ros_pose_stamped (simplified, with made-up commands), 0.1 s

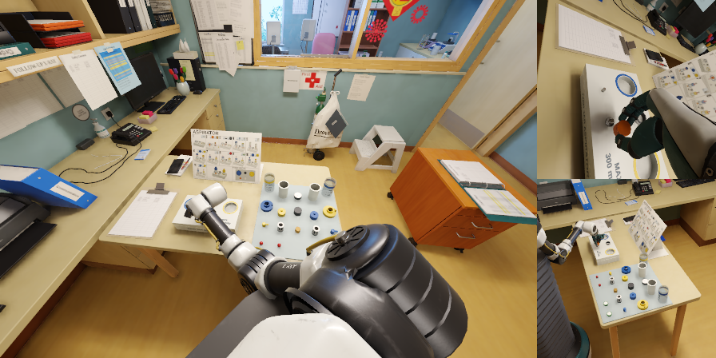R 582 -172 875, -1 0 -100, 100 7 -1, 20, tips 15 29 124, 24 63 125, 7 63 125, -10 42 56, -22 42 51. Base. Head -43 45. Camera 51 -58 1561, 52 -48 -71, -68 -73 0
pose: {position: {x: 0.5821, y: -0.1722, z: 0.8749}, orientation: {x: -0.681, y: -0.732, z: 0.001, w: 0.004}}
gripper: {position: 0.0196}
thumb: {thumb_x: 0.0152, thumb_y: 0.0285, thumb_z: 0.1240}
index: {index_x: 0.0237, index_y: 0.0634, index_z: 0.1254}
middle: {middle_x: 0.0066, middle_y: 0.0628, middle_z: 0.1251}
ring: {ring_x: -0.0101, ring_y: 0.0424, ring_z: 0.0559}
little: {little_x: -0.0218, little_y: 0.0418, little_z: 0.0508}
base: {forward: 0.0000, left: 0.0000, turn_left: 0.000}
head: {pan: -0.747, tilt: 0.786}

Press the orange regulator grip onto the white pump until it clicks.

pose: {position: {x: 0.6210, y: -0.1342, z: 0.8771}, orientation: {x: -0.652, y: -0.758, z: 0.001, w: 0.000}}
gripper: {position: 0.0045}
thumb: {thumb_x: 0.0170, thumb_y: 0.0482, thumb_z: 0.1175}
index: {index_x: 0.0223, index_y: 0.0526, index_z: 0.1222}
middle: {middle_x: 0.0061, middle_y: 0.0529, middle_z: 0.1212}
ring: {ring_x: -0.0102, ring_y: 0.0426, ring_z: 0.0556}
little: {little_x: -0.0212, little_y: 0.0410, little_z: 0.0513}
